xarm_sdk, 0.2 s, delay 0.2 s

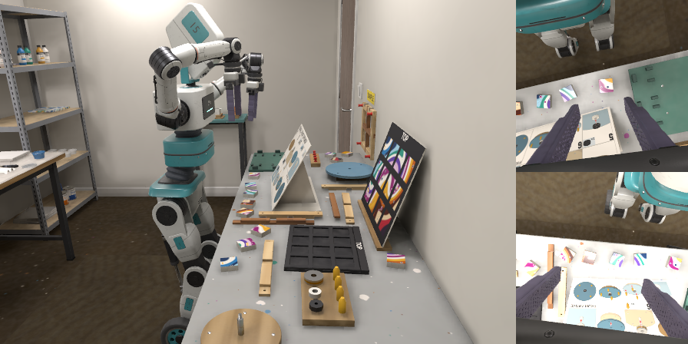R 306 -212 368, 0 0 -100, 0 100 0, 128. L 325 91 306, -10 0 -100, 3 100 -1, 70. Base. Camera 619 -1746 633, -14 94 -31, 99 14 -4
right.set_servo_cartesian([306.2, -211.9, 367.9, 179.9, 0.1, -180.0])
right.set_gripper_position(850)
left.set_servo_cartesian([325.5, 90.9, 305.7, -179.6, -5.6, 178.5])
left.set_gripper_position(467)
base.move(0.0, 0.0, 0.0)

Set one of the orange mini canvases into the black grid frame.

right.set_servo_cartesian([306.4, -211.9, 368.0, 180.0, 0.1, -180.0])
left.set_servo_cartesian([326.4, 98.9, 204.7, -179.8, -8.9, 177.5])
